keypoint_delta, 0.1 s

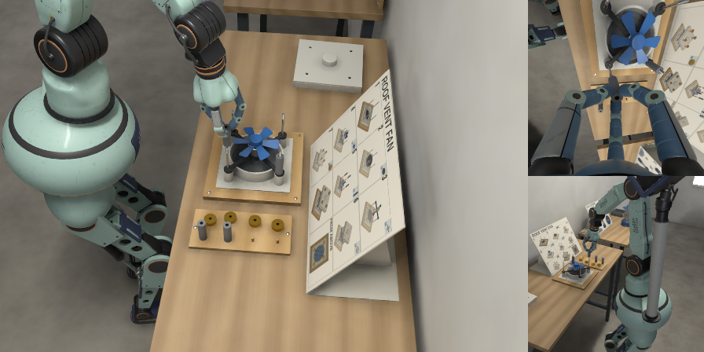R -71 878 874, 15 99 -4, 81 -15 -56, 11, tips 0 -12 146, 11 7 146, -14 8 146. Base. Camera 1071, 1 77 64, 100 -1 0

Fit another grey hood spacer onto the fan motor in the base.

R500502501509498492491502505t500512494i484493492m517491490 B500500500
